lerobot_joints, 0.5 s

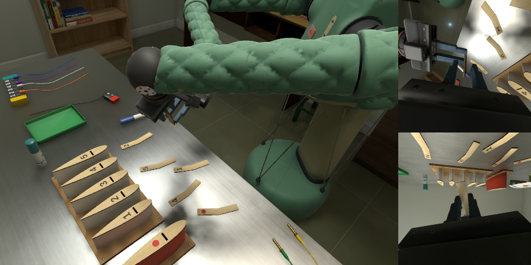R joints 91 1 -92 96 -147 52 -124, 734 432 144, 59 66 -46, -80 57 -21, 17. L joints -40 123 31 93 145 -75 -27, 753 459 184, -12 -49 -87, 60 66 -45, 30. Torso joints 562. Camera 738 1005 634, -10 -71 -69, -99 8 7
{"right_j1.pos": 90.6, "right_j2.pos": 0.6, "right_j3.pos": -92.1, "right_j4.pos": 96.1, "right_j5.pos": -146.6, "right_j6.pos": 51.9, "right_j7.pos": -124.3, "right_grip.pos": 15, "left_j1.pos": -40.2, "left_j2.pos": 122.9, "left_j3.pos": 31.5, "left_j4.pos": 93.0, "left_j5.pos": 145.2, "left_j6.pos": -74.8, "left_j7.pos": -27.1, "left_grip.pos": 28, "t1.pos": 561.7}

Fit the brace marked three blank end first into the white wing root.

{"right_j1.pos": 90.6, "right_j2.pos": 0.6, "right_j3.pos": -92.1, "right_j4.pos": 96.1, "right_j5.pos": -146.5, "right_j6.pos": 51.9, "right_j7.pos": -124.3, "right_grip.pos": 0, "left_j1.pos": -40.3, "left_j2.pos": 122.9, "left_j3.pos": 31.5, "left_j4.pos": 92.9, "left_j5.pos": 145.2, "left_j6.pos": -74.8, "left_j7.pos": -27.1, "left_grip.pos": 0, "t1.pos": 561.7}
